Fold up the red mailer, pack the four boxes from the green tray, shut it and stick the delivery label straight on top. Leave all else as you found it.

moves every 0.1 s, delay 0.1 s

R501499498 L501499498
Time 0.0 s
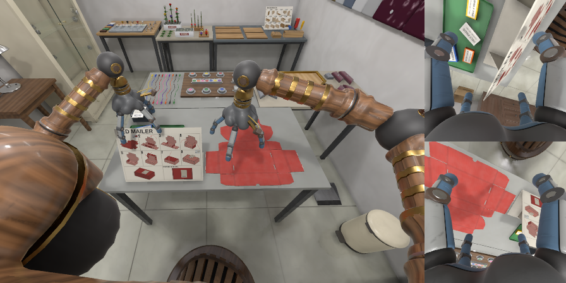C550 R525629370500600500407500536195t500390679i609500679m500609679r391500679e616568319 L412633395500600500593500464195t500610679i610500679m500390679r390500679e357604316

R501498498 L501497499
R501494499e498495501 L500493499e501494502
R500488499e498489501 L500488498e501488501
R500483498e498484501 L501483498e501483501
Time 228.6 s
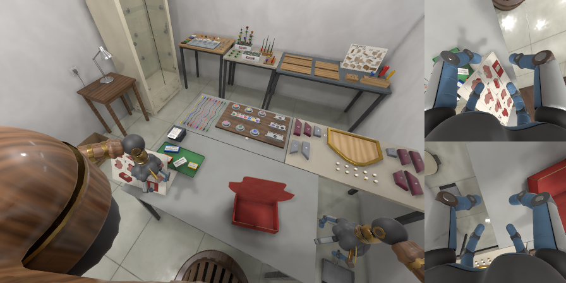C550 R634715289489599508485490598090t500445679i554500678m500555679r446500679e649618183 L424688352500600500497500400089t500554679i554500679m500445679r445500679e342589295

R500478499e500478500 L500478499e500479501
R499478499e500478500 L500478499e500479500
R499483499e499481501 L500483498e501481500
R500491499e499488501 L500491498e501488501
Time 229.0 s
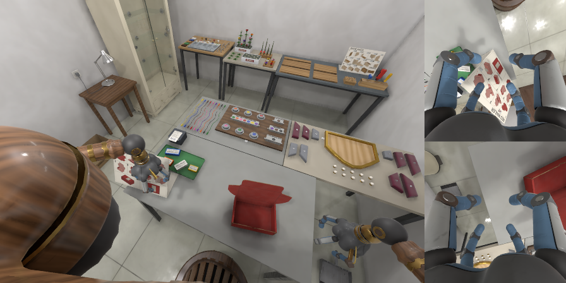C550 R634715289489599508485490598090t500445679i554500678m500555679r446500679e649619183 L424689352500600500497500400089t500554679i554500679m500445679r445500679e342590295

R500497499e500496501 L500497499e500496501
Re501500500
hold
hold
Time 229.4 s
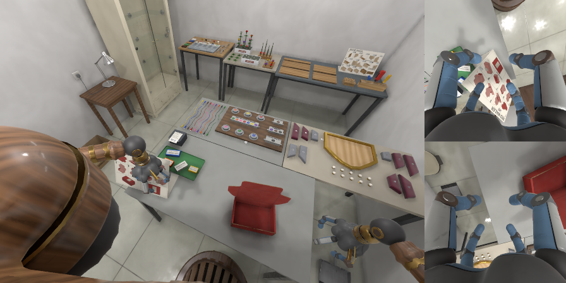C550 R634716289489599508485490598090t500445679i554500678m500555679r446500679e648618183 L424690352500600500497500400089t500554679i554500679m500445679r445500679e342590295

hold
B502503498
B508513492
B515526485
B522538478
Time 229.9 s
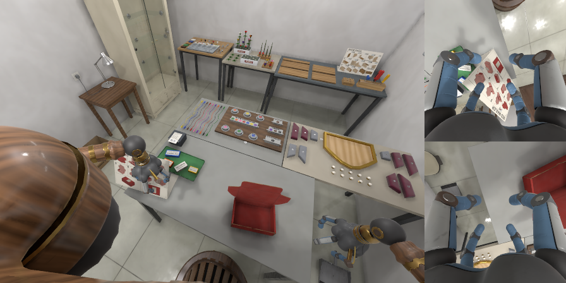C550 R633717291488599509485490598090t500445679i554500678m500555679r446500679e645619187 L424689353499600501497501400089t500554679i554500679m500445679r445500679e339590301

R494498505500500499500 B527545474
B529548473
B527545474
B523538478
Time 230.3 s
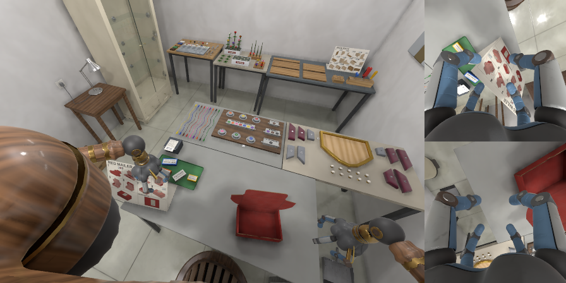C550 R634716290489599508485490598090t500445679i554500678m500555679r446500679e647619184 L424691352500600500497500400089t500554679i554500679m500445679r445500679e342590298

B516527484
B508513491
hold
hold
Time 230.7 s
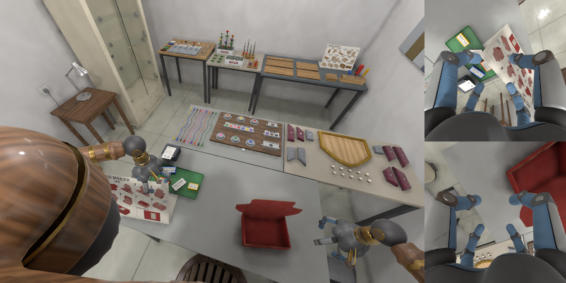C550 R635716287490599508485490598090t500445679i554500678m500555679r446500679e650618179 L426690350500600500497500400089t500554679i554500679m500445679r445500679e344590292

hold
hold
hold
hold
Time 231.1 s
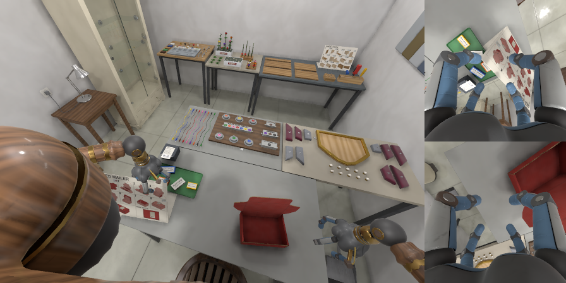C550 R633716290489599509485490598090t500445679i554500678m500555679r446500679e647619185 L424690352500600500497500400089t500554679i554500679m500445679r445500679e341590297

hold
hold
hold
R501500497 L501499500500499500500
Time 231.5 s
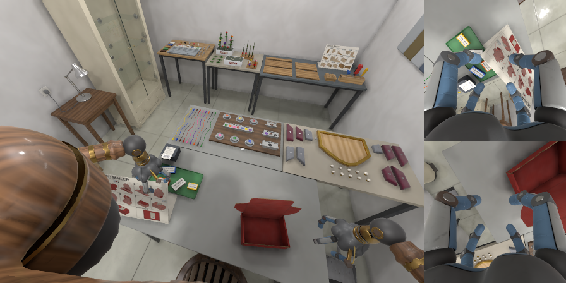C550 R634716289489599508485490598090t500445679i554500678m500555679r446500679e649618182 L424690351500600500497500400089t500554679i554500679m500445679r445500679e342590294

R501503498 L501503515500493500500t500503500i503500500m500497500r497500500
R502506499 L501508532500487500500
R502508499 L501515541500484500500i503500500
R502509498 L501520544500483500500
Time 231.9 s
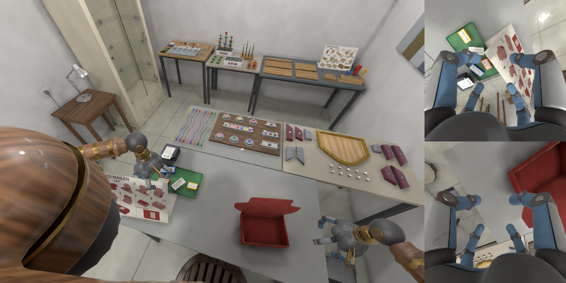C550 R634718290489599509485490598090t500445679i554500678m500555679r446500679e648619184 L425693362500600500511500401094t500557679i557500679m500443679r443500679e346596302

R502510495 L501524541501485500500e517522524
R503510494 L501528537501488500500
R504510494 L502532535501489500500
R503511495 L502535532501490500500
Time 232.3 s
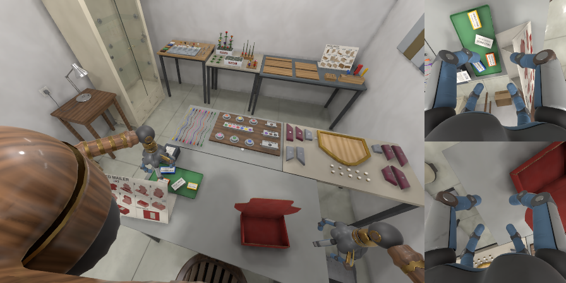C550 R636723287489599509485490598090t500445679i554500678m500555679r446500679e647620182 L425704379500600499532499405095t500557679i558500679m500442679r442500679e354606311

R503512495 L500538530502492501500
R503511496 L497540528502493501500e521521516
R503511497 L493543521502494500500e519520511
R503511496 L489545513501495500500e516521504
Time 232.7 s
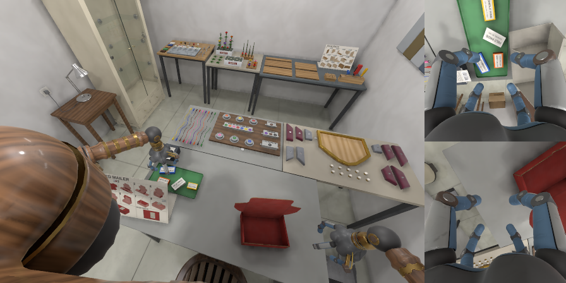C550 R637728286489599509485490598090t500445679i554500678m500555679r446500679e645622182 L425722393500600499544499410095t500557679i558500679m500442679r442500679e363616318

R502510495 L484546504501497500500e513521498
R502508495 L481545497e510519493
R503507496 L478544492502500500500e508518490
R502507497 L478542489e507517490
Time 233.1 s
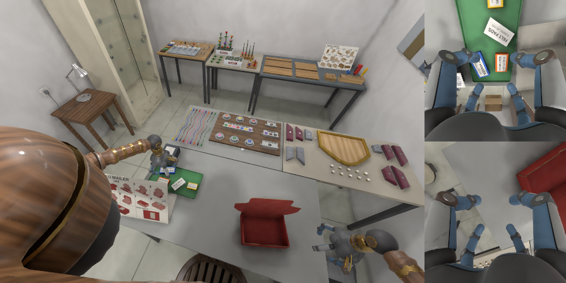C550 R638733284489599509485490598090t500445679i554500678m500555679r446500679e644623182 L418743394500600499547499412095t500557679i558500679m500442679r442500679e368625316

R501505498 L482535490e506514492
R501503498 L487526493
R501502499 L491515496
R501501499 L495508497
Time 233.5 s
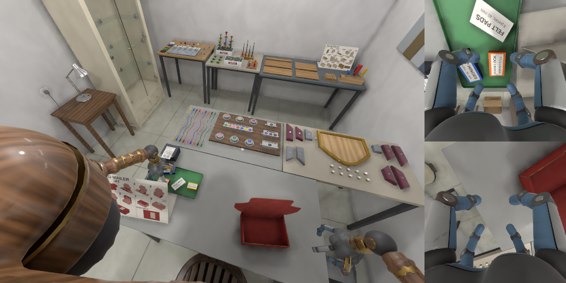C550 R639735284489599509485490598090t500445679i554500678m500555679r446500679e644624182 L411757391500600500547500412095t500557679i558500679m500442679r442500679e370630313

L498503498
hold
hold
hold
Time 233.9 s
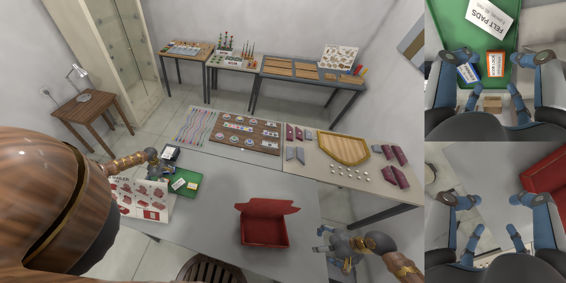C550 R639735284489599509485490598090t500445679i554500678m500555679r446500679e644624182 L410758391500600500547500412095t500557679i558500679m500442679r442500679e371630313

hold
hold
L499499499
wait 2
L500499499
hold
L500505500
L499517501500499500500
L500524501
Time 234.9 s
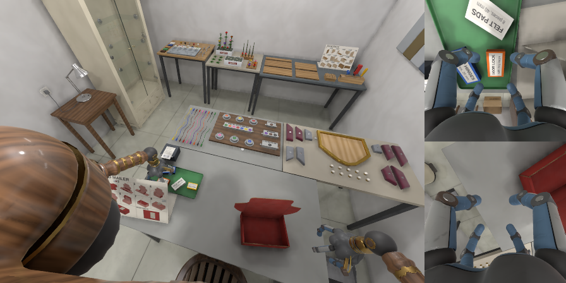C550 R639735284489599509485490598090t500445679i554500678m500555679r446500679e644624182 L410760391500600500548500412095t500557679i558500679m500442679r442500679e373632314

L500523500
L500519500e512508506
L500517499e511506507
L500512499
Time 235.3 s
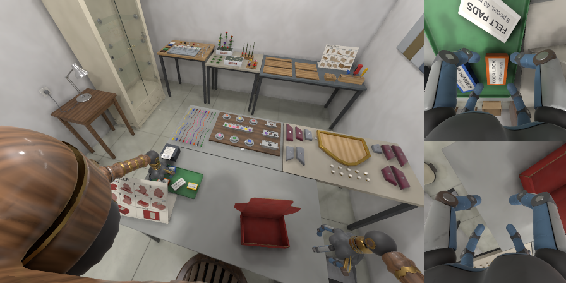C550 R639735284489599509485490598090t500445679i554500678m500555679r446500679e644624182 L410769392500600500548499412095t500557679i558500679m500442679r442500679e377636315

L499505498
hold
hold
hold
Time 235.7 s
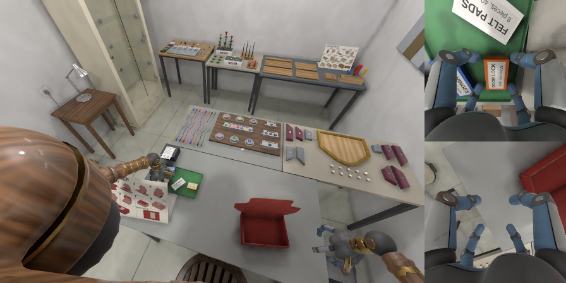C550 R639735284489599509485490598090t500445679i554500678m500555679r446500679e644624182 L410773392500600500548500412095t500557679i558500679m500443679r442500679e379637316

Lt500494499i495500500m500505500r505500499
Lr505500499
Lt500494500i495500500r505500500
Lt500495500i495500500m500504500r504500500
Lt500495500i495500500m500504500r504500500
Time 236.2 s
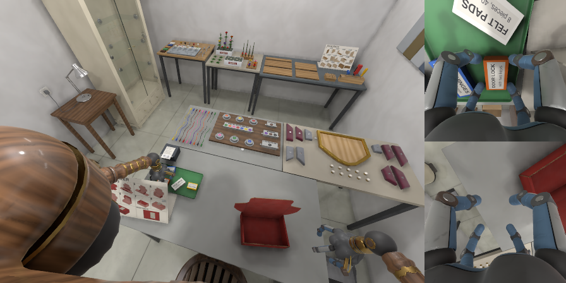C550 R639735284489599509485490598090t500445679i554500678m500555679r446500679e644624182 L410773391500600500548500412084t500551679i553500679m500447679r447500679e379637316

Lt500495500i495500500m500504500r504500500
Lt500500501i500500501m500504500r504500500
Lt500501500i501500500m500504500r504500500
Lt500498499i498501499m500501500r500499500
Lt500493498i492500498m500505498r506499498
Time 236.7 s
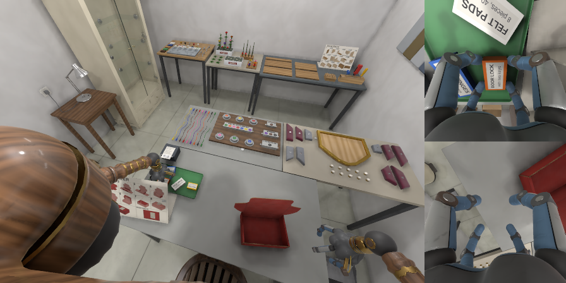C550 R639735284489599509485490598090t500445679i554500678m500555679r446500679e644624182 L410773392500600500548500412076t500548679i550500679m500452679r451501679e379637316

Lt500490497i486500496m500511496r511499496
Lt500489496i484500495m499515495r515500495
Lt500490497i485502495
Li486503496r512498497
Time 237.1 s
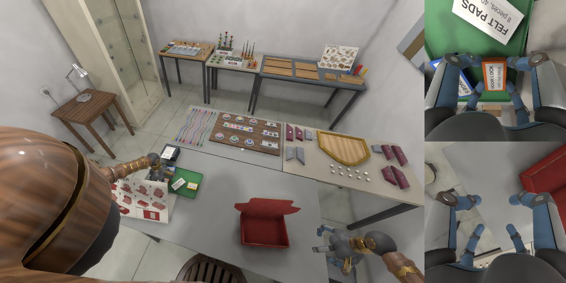C550 R639735284489599509485490598090t500445679i554500678m500555679r446500679e644624182 L410773391500600500548500412070t500544678i547497678m501455677r454502677e379637316

Li486504496r511497497
Lr511496497
hold
L500497500
L500492500
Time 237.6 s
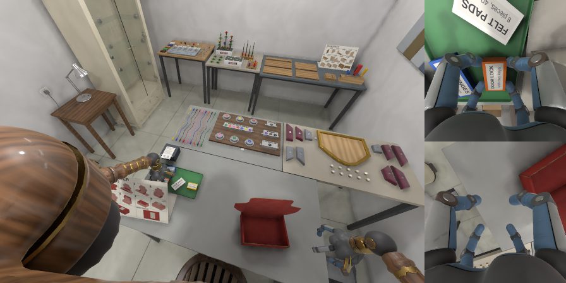C550 R639735284489599509485490598090t500445679i554500678m500555679r446500679e644624182 L410773392500600500548500412069t500544678i547498678m501455677r455502677e379637316

L500485499i486505496m497512497r511495497
L499477498
L499471499
L500468499e485485499
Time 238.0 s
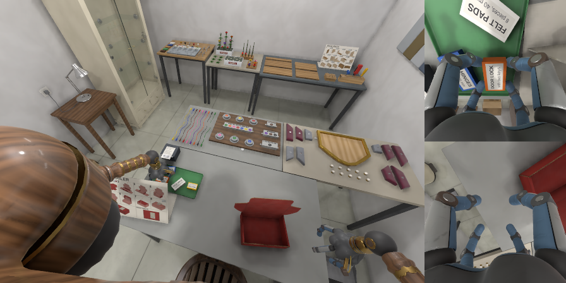C550 R639735284489599509485490598090t500445679i554500678m500555679r446500679e644624182 L410763392500600500548500412069t500544678i547498678m501455678r455501678e373633314

L510471496500503500500i486506496m496512496e488485502
L528479490499511500500e495490506
L541484487499516500500e501494510
L545485486500518500500i486506496r511494497e503495512
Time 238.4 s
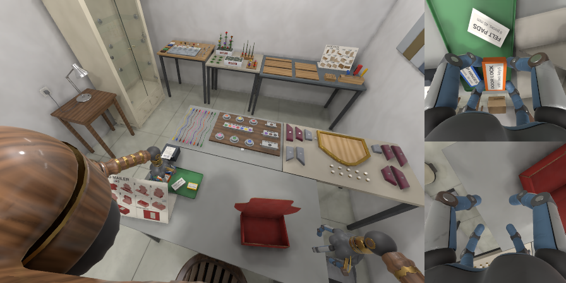C550 R639735284489599509485490598090t500445679i554500678m500555679r446500679e644624182 L421753388500600500535500406069t500544678i547498678m501455678r455501678e370628315

L546484485500518500500e504494514
L545484484500518500500e507495517
L545485484500519500500e509495518
L545485483499519500500e511496519
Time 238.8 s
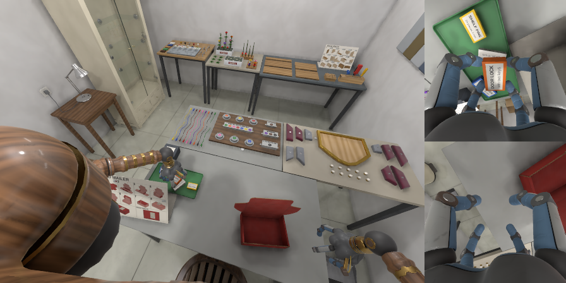C550 R639735284489599509485490598090t500445679i554500678m500555679r446500679e644624182 L441747382499600501507501400070t500544678i547498678m502455678r455501678e372626322

L545484480499517499500i486507495m495512496r511493496e512497519
L545484476500517499500e512497518
L543485472500516500500
L540486468499514500500
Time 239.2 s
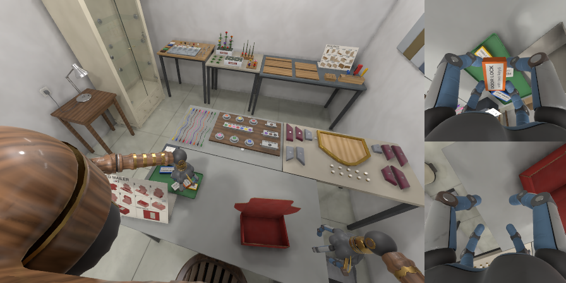C550 R639735284489599509485490598090t500445679i554500678m500555679r446500679e644624182 L460740372499600501481501402070t500544678i547498678m501455678r455501678e377624329

L537487464499513499500
L535487461500512499500e513503510
L533487460500511500500
L533488460499511500500i486508495m494512496r511492496
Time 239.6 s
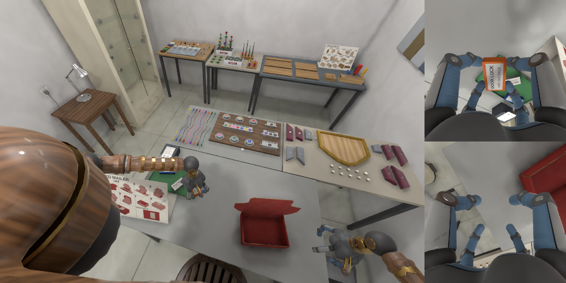C550 R639735284489599509485490598090t500445679i554500678m500555679r446500679e644624182 L476734355499600501463501407070t500544678i547498678m501455678r455501678e382626333

L534488461499512500500
L533487461500511500500
L533487460500511500500
L533488459500511500500e528510513
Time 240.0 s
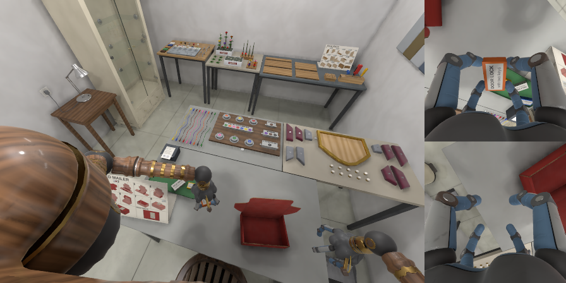C550 R639735284489599509485490598090t500445679i554500678m500555679r446500679e644624182 L492729338499600501447500415070t500544678i547498678m501455678r455501678e392630337

L533488459499511500500
L533488460499511500500
L534489462500511499500m493512496
L536492463500511499500
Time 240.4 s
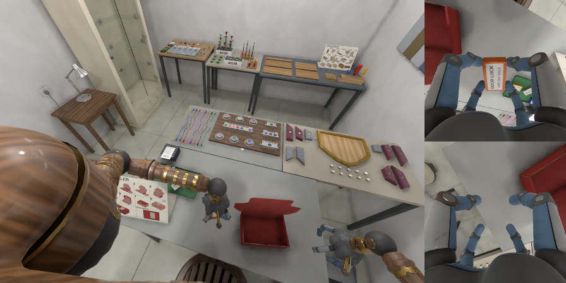C550 R639735284489599509485490598090t500445679i554500678m500555679r446500679e643624182 L507724321500600501433500426070t500544678i547498678m501455678r455501678e407636342

L540497468500509500500
L544505476500507500500
L546514485500505499500
L546520494500503499500i487509496m492512496r511491496e546516493
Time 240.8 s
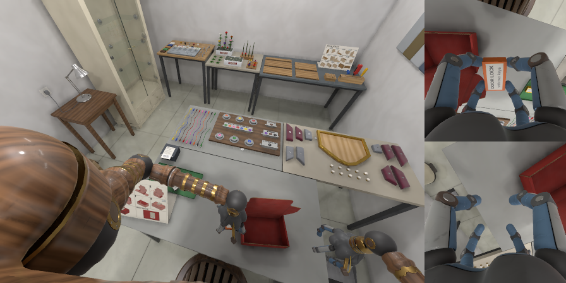C550 R639735284489599509485490598090t500445679i554500678m500555679r446500679e643624182 L526726310499600500425500434070t500544678i547498678m501455678r455501678e428645341

L545524500e544513492
L544526502e542512490
L544526503
L544526504
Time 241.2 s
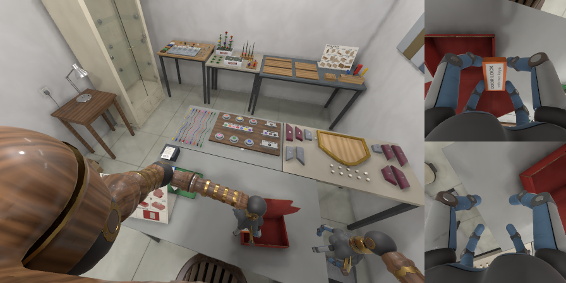C550 R638735284489599509485490598090t500445679i554500678m500555679r446500679e643624182 L547738310498600500424499435070t500544678i547499678m501455678r455500678e448651336

L540523504
L532518503
L522512502e522499497
L511506502
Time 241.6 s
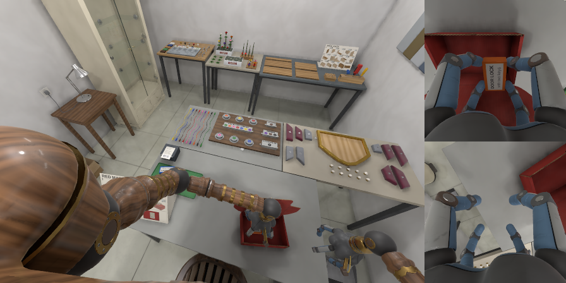C550 R638735284489599509485490598090t500445679i554500678m500555679r446500679e643624182 L561747311498600500424499435070t500544678i547499678m501455678r455500678e462653332

L504502503
hold
Lm491512496
L499499500
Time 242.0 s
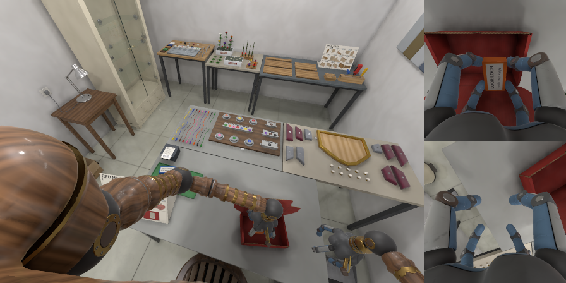C550 R638735284489599509485490598090t500445679i554500678m500555679r446500679e643624182 L563747312500600500425500434070t500544678i547499678m501455678r455500678e464653332

hold
L499508500
L498522500
L498533500
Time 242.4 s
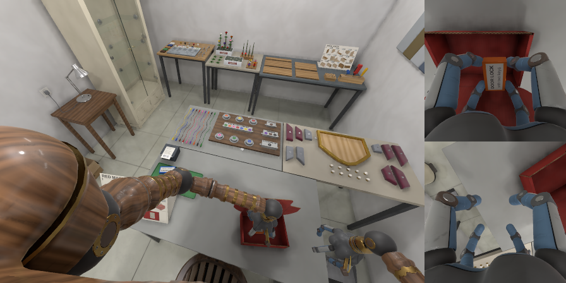C550 R638735284489599509485490598090t500445679i554500678m500555679r446500679e643624182 L563750312500600500425500434070t500544678i547499678m501455678r455500678e464653331

L498537500e510505489
L498534499e511504490
L499528500e509504491
L499520500e508503493
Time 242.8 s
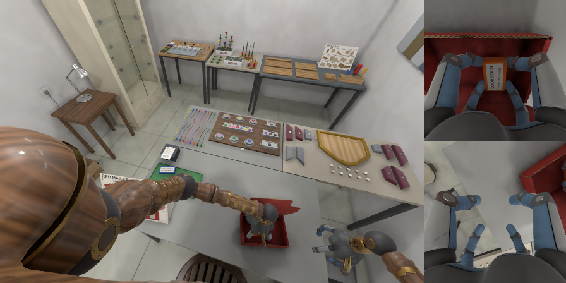C550 R638735284489599509485490598090t500445679i554500678m500555679r446500679e643624182 L563768312499600500424500434070t500544678i547499678m501455678r455500678e468656326

L498514499
L498508499
hold
L499499500
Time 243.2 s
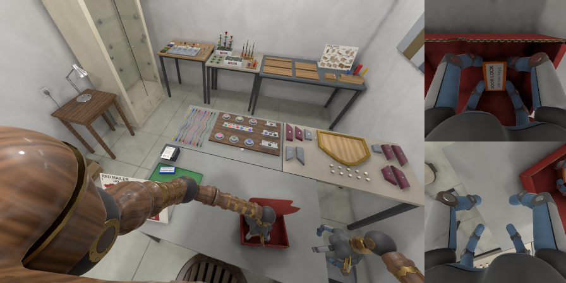C550 R638735284489599509485490598090t500445679i554500678m500555679r446500679e643624182 L563772312500600500425500434070t500544678i547499678m501455678r455500678e469657324

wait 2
Lt500496498i493504498m496506498r505496498
Lt500501500i499500500m500501500r501500500
Li501500500m500499500r499500500
Lt500501500i501501500m500498500r498499500
Lt500502500i502501500m499498500r498498500
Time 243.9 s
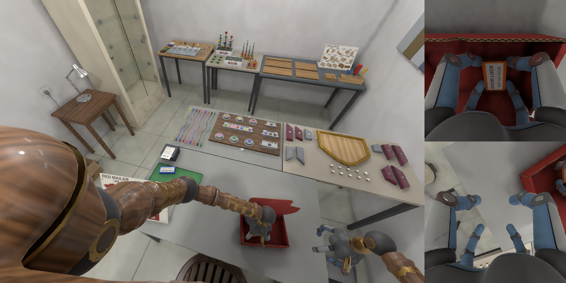C550 R638735284489599509485490598090t500445679i554500678m500555679r446500679e643624182 L563772312500600500425500434073t500546678i549497679m502453678r453502678e469657324

Lt500503500i502501500m499497500r497499500
Lt500509500i507502500m498492500r492499500
Lr492499500
Lt500505500i504501500m499496500r495499500
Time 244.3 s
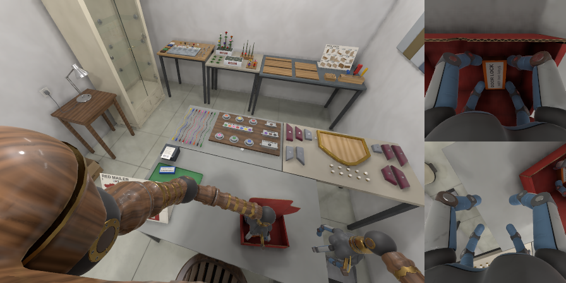C550 R638735284489599509485490598090t500445679i554500678m500555679r446500679e643624182 L563772312500600500425500434085t500552679i553499679m501448678r448501678e469657324

Li500501500
L499497499
L499493499r501500501
L498483500
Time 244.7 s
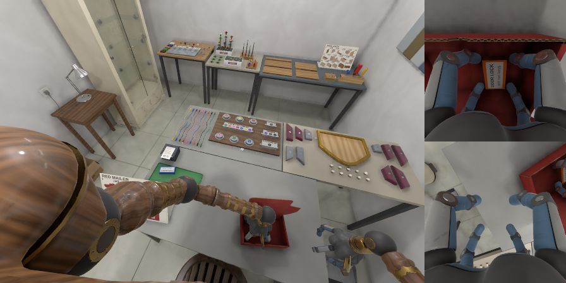C550 R638735284489599509485490598090t500445679i554500678m500555679r446500679e643624182 L563771312500600500425500434090t500555679i555500679m500445678r445500678e469657324

L498472500
L499461499e493492514
L499452499e494490517
L491457493500499501500e488494512
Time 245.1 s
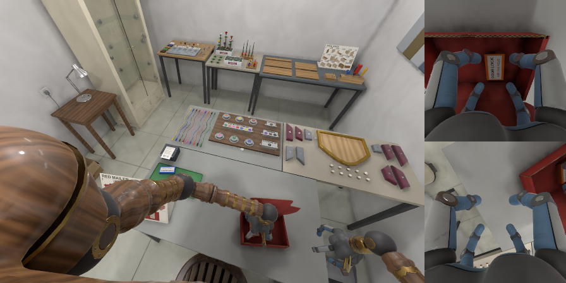C550 R638735284489599509485490598090t500445679i554500678m500555679r446500679e643624182 L563757312500600501425501434090t500555679i555500679m500445678r445500679e464654330

L476475479499496501500e479503501
L466487469500494500500e471509493
L461491464500494500500e469509491
L459491465500494501500e470507492
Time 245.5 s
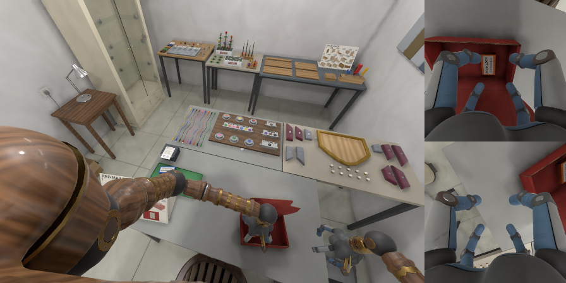C550 R638735284489599509485490598090t500445679i554500678m500555679r446500679e643624182 L554747304501600501428501431090t500555679i555500679m500445678r445500679e454656329

L457492471500492501500e469503495
L454494482499490501500
L451495498499488501500
L452498514500487501500
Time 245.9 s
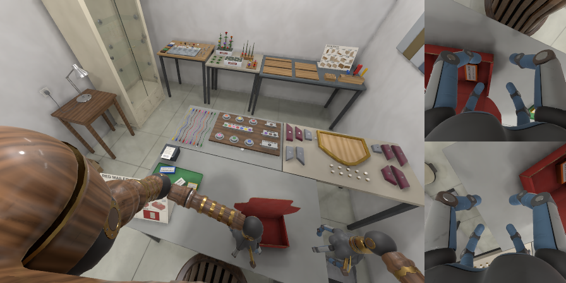C550 R639735284489599509485490598090t500445679i554500678m500555679r446500679e643624183 L533743293501600501439501421090t500555679i555500679m500445678r445500679e433656329

L456500527499487502500
L460501535499487502500
L462502538500487501500
L463502537500488500500
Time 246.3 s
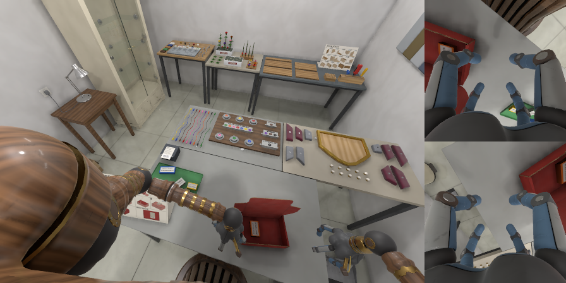C550 R639735284489599509485490598090t500445679i554500678m500555679r446500679e643624182 L515743305500600501456501410090t500555679i555500679m500445678r445500679e415649332

L463502537500488501500
L463502538500487501500
L463502539500487500500
L463502538500488500500e469482499
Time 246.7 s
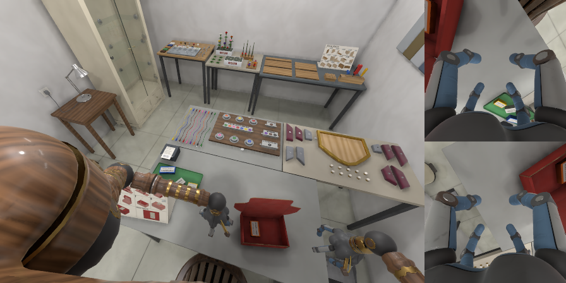C550 R639735284489599509485490598090t500445679i554500678m500555679r446500679e643624182 L500744322500600500474500403090t500555679i555500679m500445678r445500679e399641331

L464501538500488500500e472483498
L464501538500487500500e474485495
L463502538500487500500
L463502537500488500500
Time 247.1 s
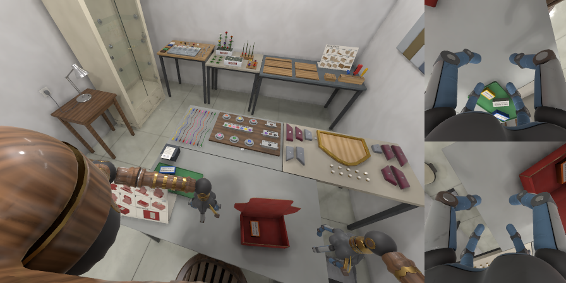C550 R639735284489599509485490598090t500445679i554500678m500555679r446500679e644624182 L484745339500600500493500400090t500555679i555500679m500445678r445500679e387634329

L464501537500488500500
L464501537501488500500
L464502538501488501500e486491496
L464502538500487500500e489492497
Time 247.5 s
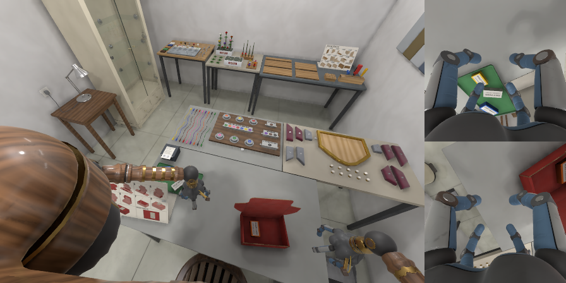C550 R639735284489599509485490598090t500445679i554500678m500555679r446500679e644624182 L468746356500600500512500401090t500555679i555500679m500445678r445500679e379630326

L464501538500487500500e490493496
L464501537501488500500e492493497
L464501537501488500500e494495498
L464501537501488500500e496496500
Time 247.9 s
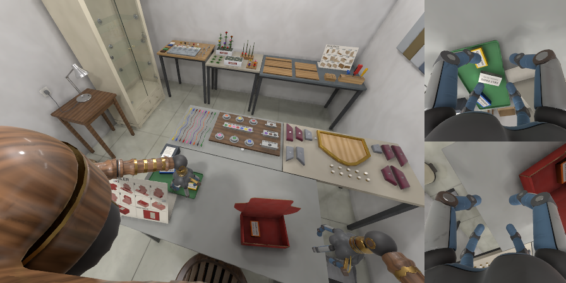C550 R639735284489599509485490598090t500445679i554500678m500555679r446500679e644624182 L452747373500600500531500405090t500555679i555500679m500445678r445500679e375627324

L464501537500487500500e499497502
L464501537500487500500e501498503
L464502537501488500500e503499505
L465502537501488501500e504499507
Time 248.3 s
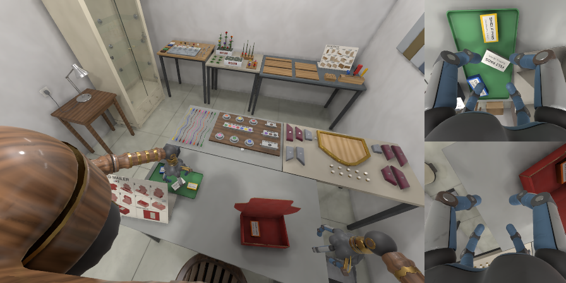C550 R639735284489599509485490598090t500445679i554500678m500555679r446500679e644624182 L437748390500600499549499413090t500555679i555500679m500445678r445500679e374626325

L465501537501488501500e507499509
L465502537501488500500e510500511
L464506537501488500500e513502513
L471511530501489501500e517505514
